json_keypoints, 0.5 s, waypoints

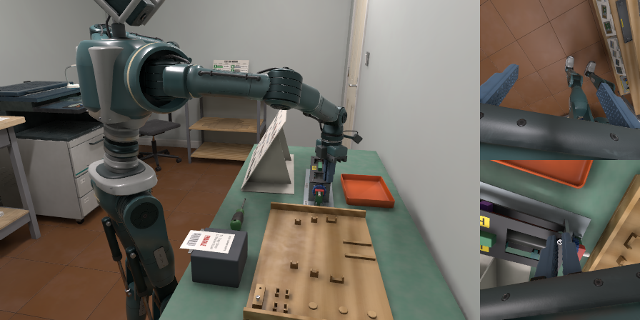R 508 -434 89, 0 0 -100, -33 -94 0, 8. L 367 328 270, 0 0 -100, 0 -100 0, 110. Base. Camera -343 -1041 532, 58 73 -35, 78 -62 -1
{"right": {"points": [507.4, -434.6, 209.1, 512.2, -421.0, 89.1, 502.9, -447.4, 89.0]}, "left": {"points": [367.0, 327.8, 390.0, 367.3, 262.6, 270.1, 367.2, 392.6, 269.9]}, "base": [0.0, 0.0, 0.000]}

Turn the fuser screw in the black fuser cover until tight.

{"right": {"points": [506.4, -434.7, 208.1, 516.2, -433.9, 88.1, 496.2, -434.5, 88.1]}, "left": {"points": [367.0, 327.8, 390.4, 367.3, 262.6, 270.5, 367.2, 392.6, 270.3]}, "base": [0.1, 0.1, 0.000]}
